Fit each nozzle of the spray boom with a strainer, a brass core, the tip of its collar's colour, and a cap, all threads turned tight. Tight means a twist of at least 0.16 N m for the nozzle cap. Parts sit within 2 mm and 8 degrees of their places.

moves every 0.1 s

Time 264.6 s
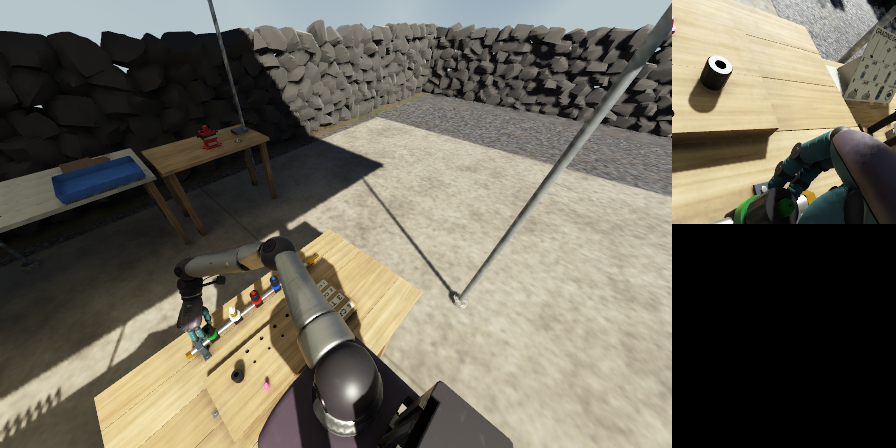C542 R387702336502600500509500400027t515524624i525567626m506566625r490543556l478541551e463620354

R502498500500462501500t499497500i500504500m500505500
R502499500499448500500t499492500i500509500m500510500r500499502l500499502
R501500500499440500500t500492500i499509500m500510500r500497503l500499504
R501500499499435499500t500495500i499505500m500506500r500499505l500499503
R501499499499433499500t501500500m500501500r500499503l501499505
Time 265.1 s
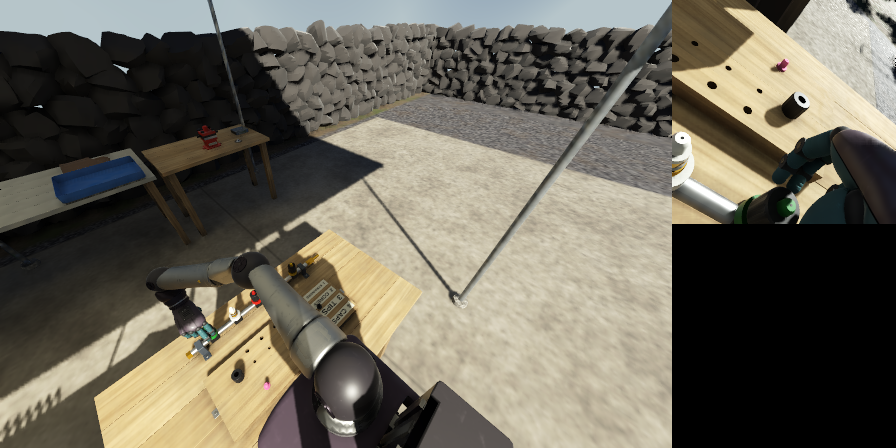C542 R387702336502600500577499436045t515516624i524577625m506577625r490541560l478540555e447622341

R501499499500432499500i500499500r500500502
R501499500500432500500r500501504l501499504
R501499500499432500500r500500504l500500502
R501499500499432499500
R502499500499433499500l500500501
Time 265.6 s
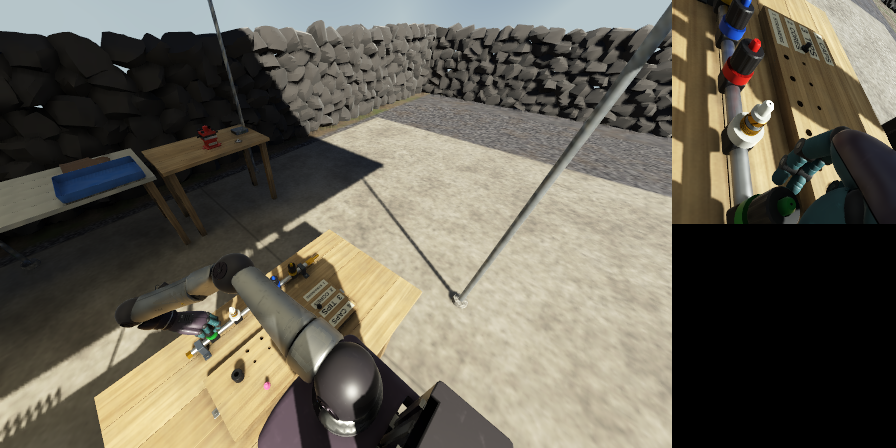C542 R387702336502600500595498530043t515518624i524576625m506576625r490541565l478539559e440615334

R502499500500433499500r500499501
R502499500499433500500r500499501
R502499500499433500500
R502499499499433499500
R502499499499433499500
